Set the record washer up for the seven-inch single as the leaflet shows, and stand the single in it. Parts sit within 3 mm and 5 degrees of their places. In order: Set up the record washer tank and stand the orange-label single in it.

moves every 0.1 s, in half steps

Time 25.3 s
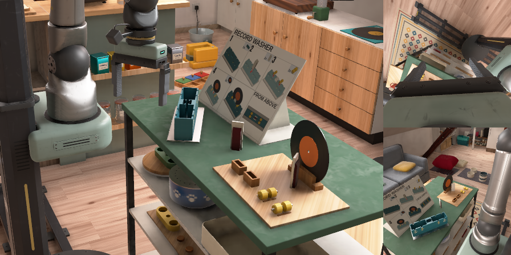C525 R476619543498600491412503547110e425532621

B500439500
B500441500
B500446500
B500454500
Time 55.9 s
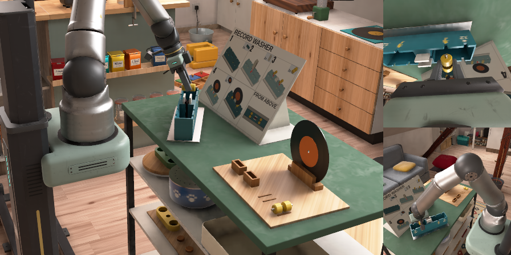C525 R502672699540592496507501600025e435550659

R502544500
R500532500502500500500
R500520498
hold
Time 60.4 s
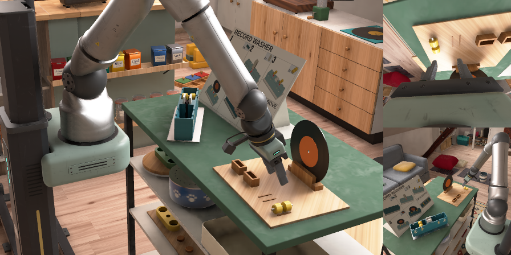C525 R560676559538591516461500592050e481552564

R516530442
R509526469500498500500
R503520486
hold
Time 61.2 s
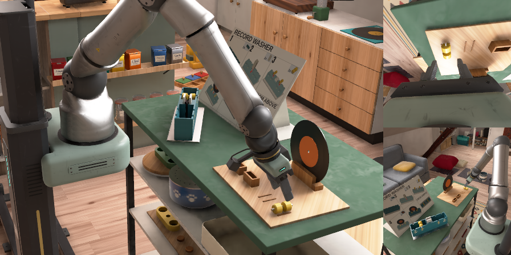C525 R562682552538591517459500591050e484558556

R504534502500498500500
R506544501
R502542500
R500534500
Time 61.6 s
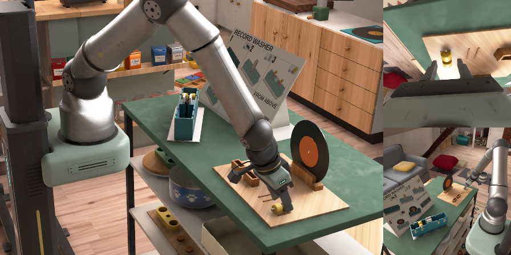C525 R562691553537591518458500591050e487564552

R500526500
R500514500
hold
R500500500
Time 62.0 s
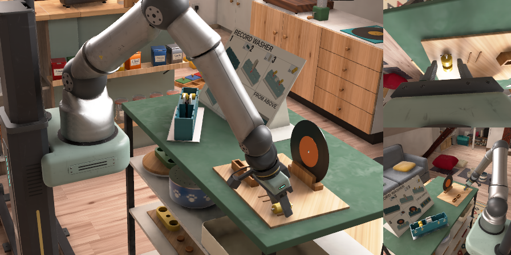C525 R562693552538591517458500591050e488566551

R500502500500500500460
R500500500500500500460
R500500500500500500462
hold
hold
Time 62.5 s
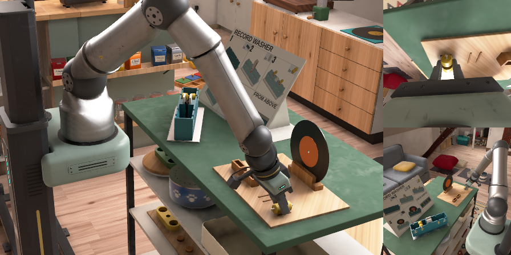C525 R562693552538591517458500591025e488566551

hold
R499482506
R496464517500502500500
R490460543500504500500
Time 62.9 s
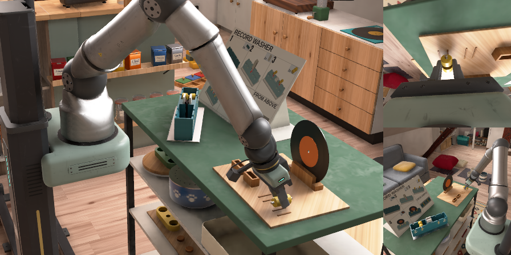C525 R562688555538591517459500591025e487563553

R483466570500506500500
R477470593500510500500
R475472607500510500500
R473476611500510500500
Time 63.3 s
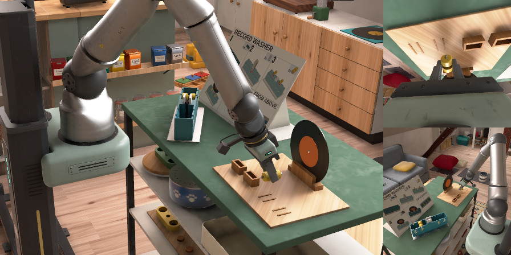C525 R557682576539591514466500594025e484554565

R471478612500512500500
R469480614500512500500
R467480614500510500500
R463480610500510502500
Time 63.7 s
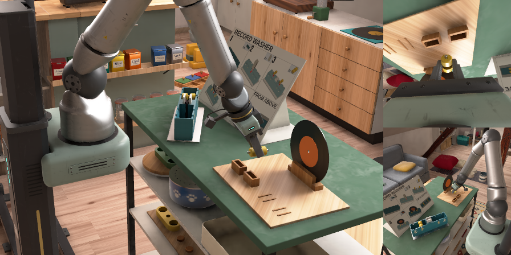C525 R550677601540591511474500597025e482546583

R459480609500512502500
R455480607500512500500
R450478604500512500500e459478589
R446478600500512500500e451480573
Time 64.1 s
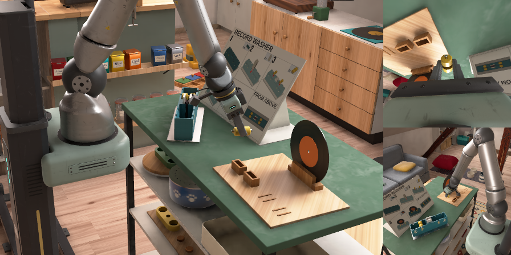C525 R540673623541591507483500599025e476541604

R436476605500514500500e446482564
R428476600500514500500e448484546
R427480590502514502500e455486529
R422480584502514502500
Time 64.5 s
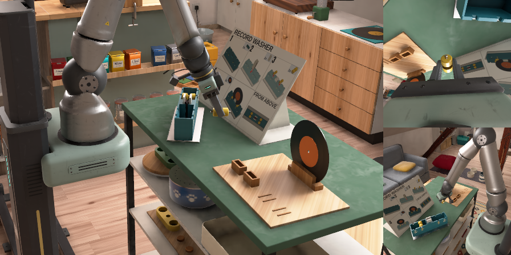C525 R524668645542591503494500600025e464537614

R418480583500512500500
R418482579500512500500
R421488576500512502500
R432498565500512502500
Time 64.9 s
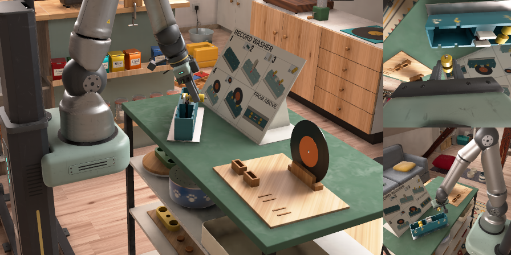C525 R506664662542591499503500600025e457535619

R447508550500510500500
R467514532
R484516518
R493512507
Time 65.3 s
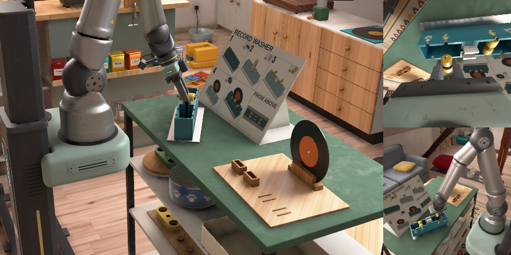C525 R500667668542591497507500600025e458537624

R498504502
hold
hold
R500520500500502500500
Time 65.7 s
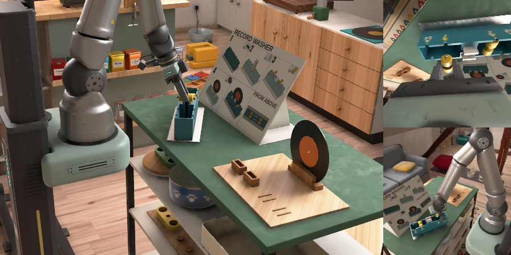C525 R500668668542591497507500600025e458537625

R500540500
R500546500
R500542498
R500532500500500502500
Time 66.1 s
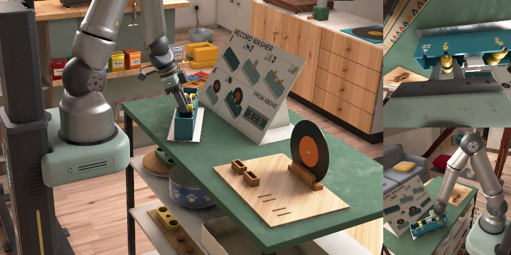C525 R500677668542591497507500600025e464542632

R502522500
hold
R500502500
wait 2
R500500500500500500517
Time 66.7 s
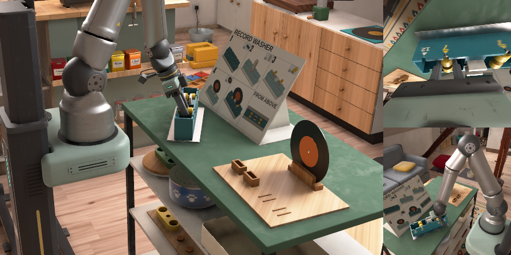C525 R500679668541591497508500600025e466543634

hold
hold
hold
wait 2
R500480500
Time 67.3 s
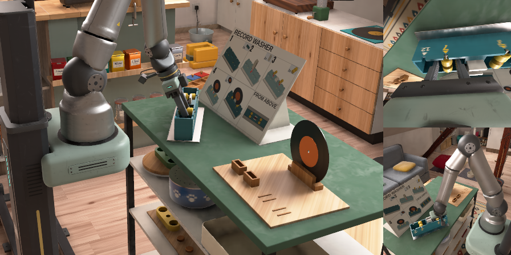C525 R500679668541591497508500600042e466543634

R500456500
R500428500
R502410500
R500410498
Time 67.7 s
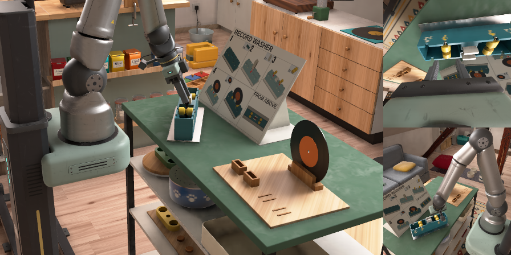C525 R500665668541591497508500600042e457536623

R500424500
R500448502
R500468500
R500486500
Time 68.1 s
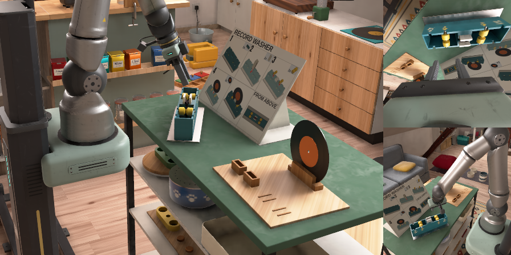C525 R500652668541591497507500600042e447533615

hold
hold
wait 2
R502500500
R506498501502500498500
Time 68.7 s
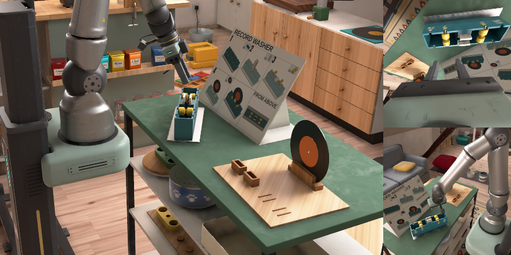C525 R500652668541591497508500600042e447533614

R513496505504502496500
R521494506505502493500
R531492509507502491500
R537488512511502489500
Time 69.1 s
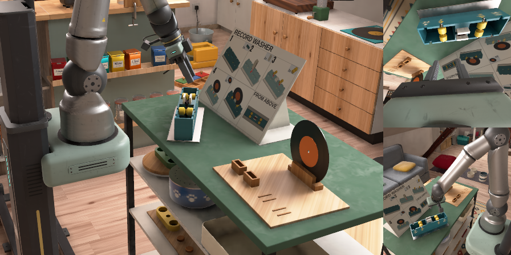C525 R504650669545589500509496600042e448533615

R544484516513502489500
R550482517515500486500
R556480518516500484500
R558478520517500486500
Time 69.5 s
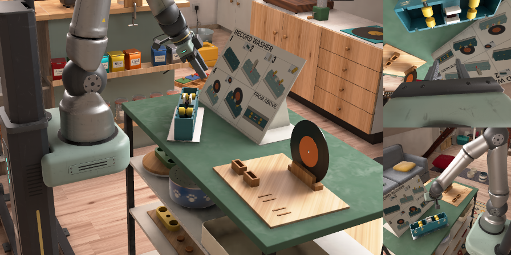C525 R515647673554584509508484598042e449533615

R560476520519500486500
R562474520521498486500
R560474518521496488500
R558474514519496490500e517502492
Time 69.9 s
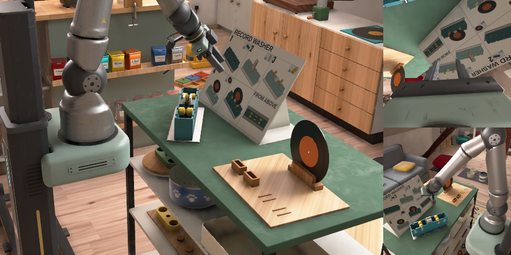C525 R529641678561576522505469595042e452534615

R555476510519494492500
R553478507518494496500
R547484503516494498500
R542488496512492501500
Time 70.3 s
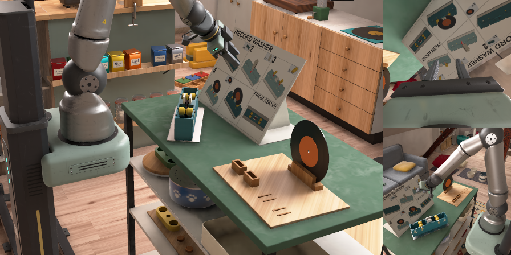C525 R540637679563570534500457590042e456534613

R539494486509492505500e514502495
R536500476505494508500e512502497
R531506467501496510500
R530510455497500512500
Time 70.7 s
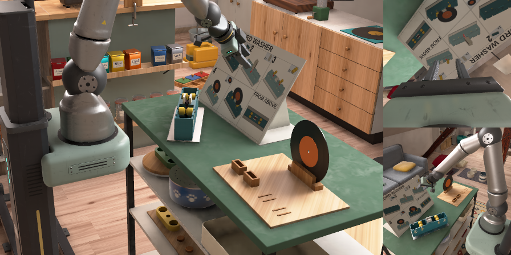C525 R548637674557572539498453588042e459535611

R527514447493502513500e513504493
R524518439489502513500e517504486
R526522419486506516500e517504486
R524520417483510514500e515504490
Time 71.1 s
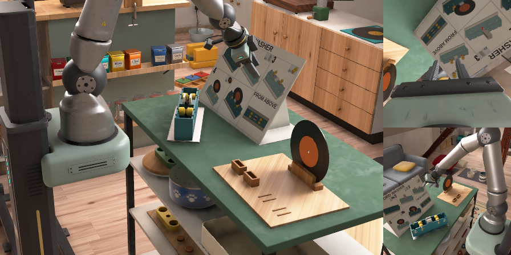C525 R554641660550580533505460591042e462536609

R521518413481512512500e513502493
R523516407481514510500e511502493
R521514407481514510500e511504491
R519510408479516508500e509504491
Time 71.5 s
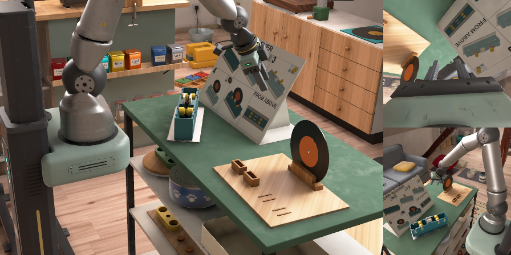C525 R558644640545588516517474595042e465536607

R517504410479516506500e507502493
R515502414480516504500e507502493
R514500422480514502500e507502493
R513498430482514500500e508502495
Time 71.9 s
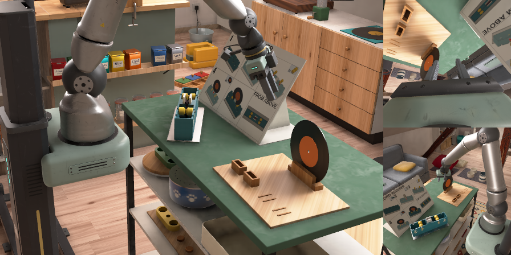C525 R562645622543590497529489595042e467537605

R510496439486512499500e506502495
R509496447488510501500e504502498
R506496459490508499500e504502498
R505496473492506499500
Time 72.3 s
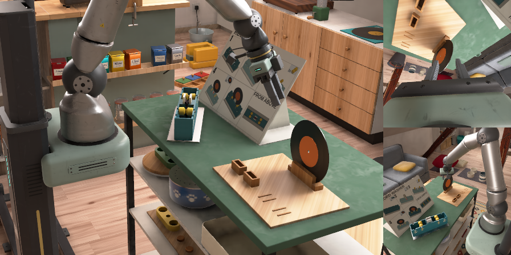C525 R564644610542590485537498593042e468537604

R502496484
R501498494498502500500
hold
hold
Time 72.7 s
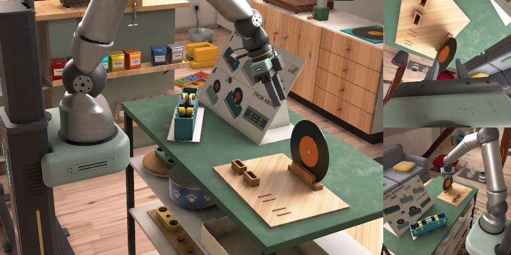C525 R564644608542589483538500592042e468537604

R510500495500510500492
R521500490500524500500
R535500486500542500500
R546500479500556500500
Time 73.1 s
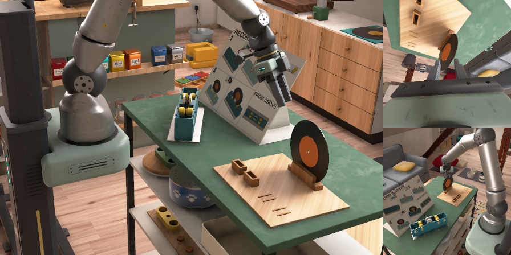C525 R569643606538589475554500584034e473540607

R552500477500560500500
R550502477500560500500
R542510482500552500500
R533518487500540500500
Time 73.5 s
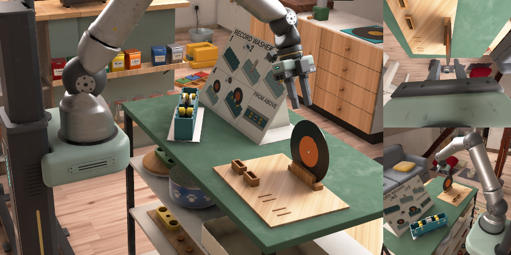C525 R579644601523589462585500553034e487548612

R519520492498524498500
R510520497498512498500
R504512498
hold
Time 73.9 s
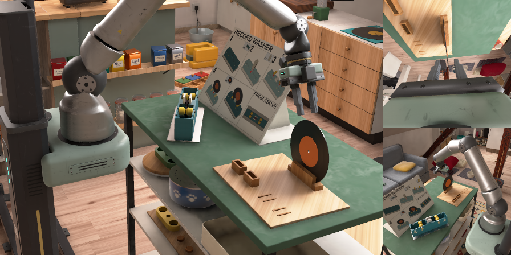C525 R582648600519589458591500541034e492553614

hold
hold
R500514500
R500528498502500500500
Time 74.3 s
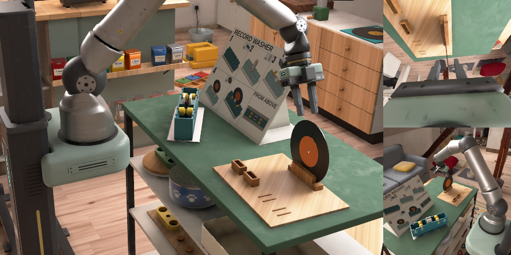C525 R582649600519589459591500542034e493553614

R500536500
R500536498e516512496
R500536500
R500534498
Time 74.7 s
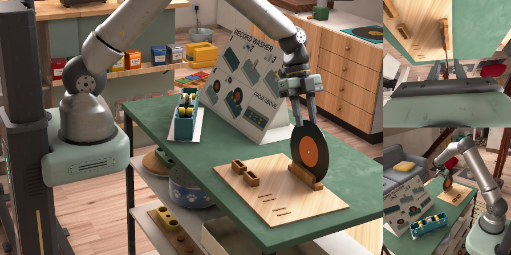C525 R582657599519589459591500542034e496555614

R500528502
R500520500
R500510500
hold
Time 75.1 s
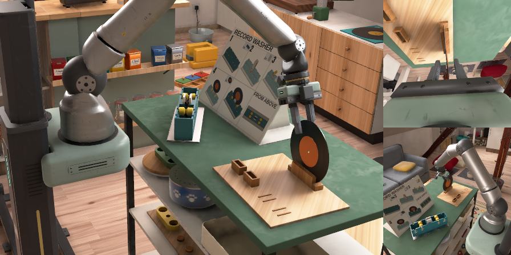C525 R582662599519589459591500542034e497557615

hold
R500500500500500500466
hold
hold
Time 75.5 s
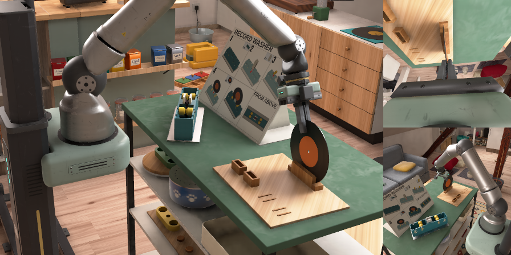C525 R582662599519589459591500542001e497557615

hold
hold
hold
R502480500
R500460502500498500500
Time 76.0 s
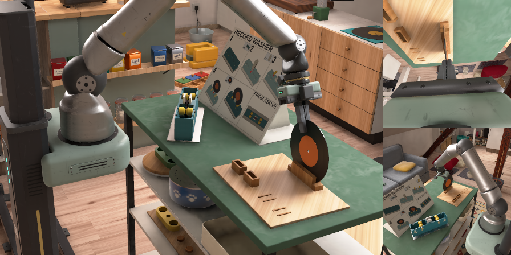C525 R582660599518589459591500542001e497557615

R491444511502490500500
R480442522502478498500
R464450538502462498500
R449464553502450500500
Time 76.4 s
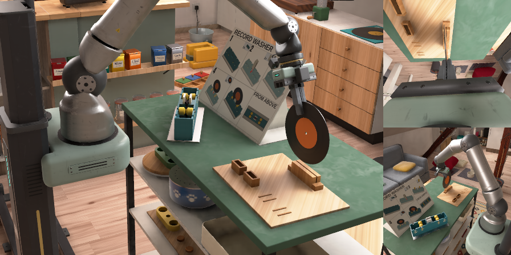C525 R578649604525590463583500556001e487548613

R442472560500442502500
R436474565500436502500
R435476567502436502500
R435478567502436502500
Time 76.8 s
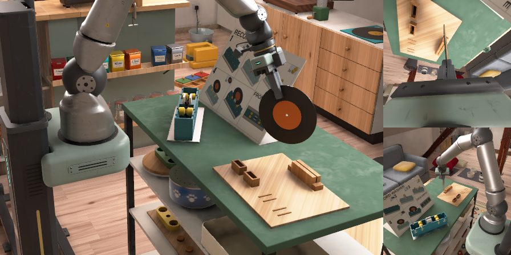C525 R564643618538590479548500588001e470538610

R435480569500436502500
R433480569500436502500
R431482569500436502500
R431482569500436502500
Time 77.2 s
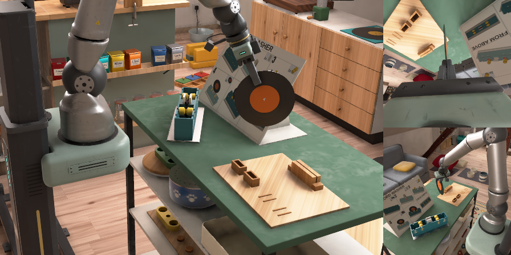C525 R549638634543590500501500600001e455533606

R431482569500436502500
R429482570500436504500
R429482570500434504500
R429482570500434502500
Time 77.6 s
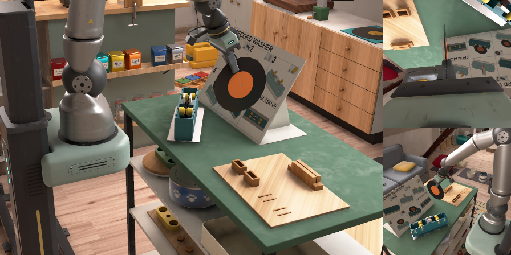C525 R535635647538591517459500591001e444531605

R427484568500436502500
R427484568500436504500
R427486568500434504500
R426488566500436502500
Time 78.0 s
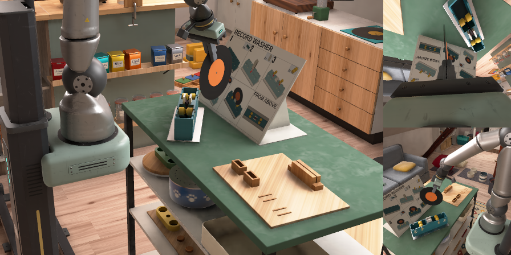C525 R517631663523592533417500555001e437531605

R432492561500440502500
R439496555500446502500
R450500543500458502500
R459504532500468500500
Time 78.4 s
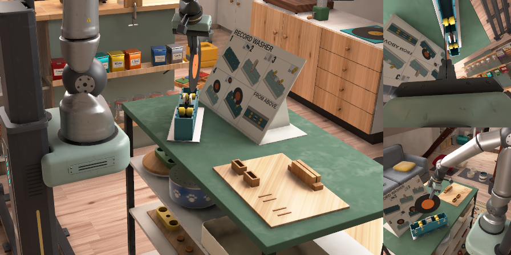C525 R504630675507592539402500519001e436531605

R474510521500478500500
R487512511500488500500
R497508506500494502500
R498502502
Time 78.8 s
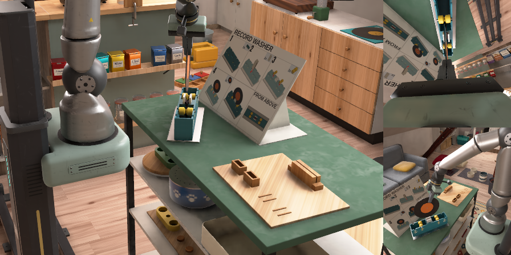C525 R500632678503592539400500507001e439531606

R500500500500500500500
hold
R500504500
R500518500
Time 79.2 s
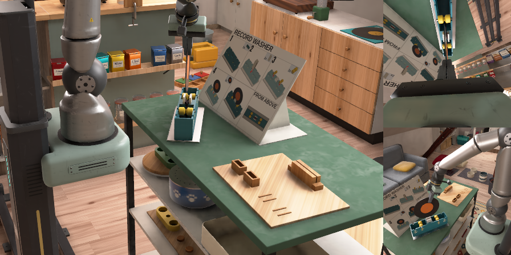C525 R500633678503592539400500507001e439531606

R500532502498500498500
R502542502
R500544500
R500544500
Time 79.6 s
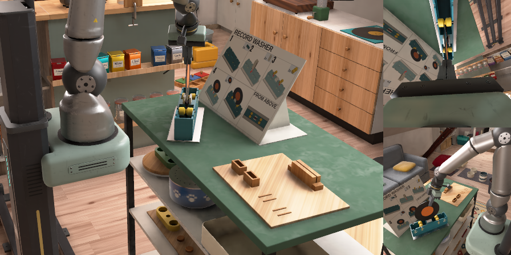C525 R500640678503592538400501507001e445531608

R500542500
R500532500
R500520500
hold
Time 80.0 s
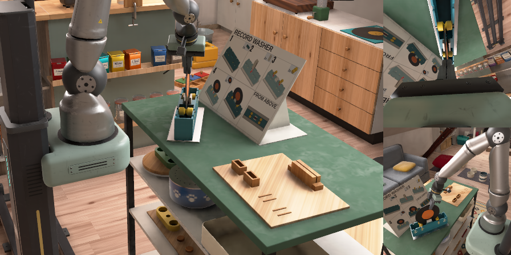C525 R500648678503592538400501507001e450533609

hold
hold
R500500500500500500533
hold
